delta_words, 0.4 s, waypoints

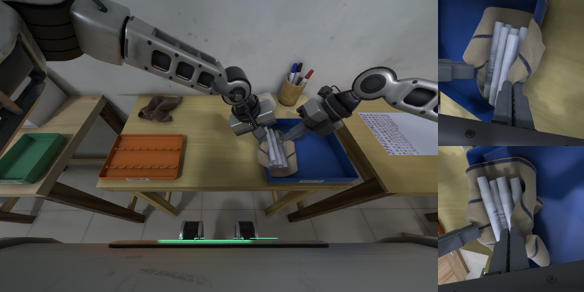R 217 362 276, -50 87 0, 87 50 0, 2. L 136 366 277, 50 86 0, -86 50 0, 2. Base. Head 0 56. Camera 440, 0 83 56, 100 0 0

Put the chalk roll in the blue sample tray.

R right 5 down 1 tipleft 2 open 2 L right 2 tipaway 0 close 2 B500500500 E499499
